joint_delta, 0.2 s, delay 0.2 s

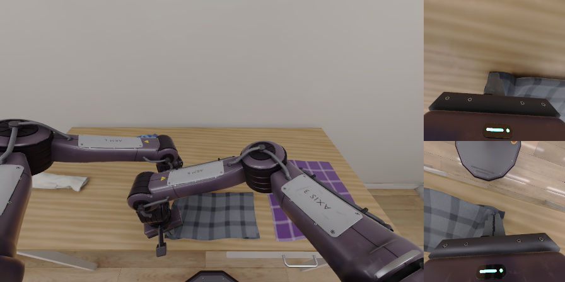R joints 76 -18 -107 77 -77 -10 165, 310 153 834, 0 -2 -100, -35 94 -2, 2. L joints 90 31 -119 97 -61 -3 -25, 453 145 834, 0 0 -100, 1 -100 0, 0. Torso joints 766. Base. Head 0 45. Camera 135 2 1480, 70 0 -71, 0 -100 0

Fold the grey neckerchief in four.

R494490496485502500501515 L498512497503508500490517 E500500
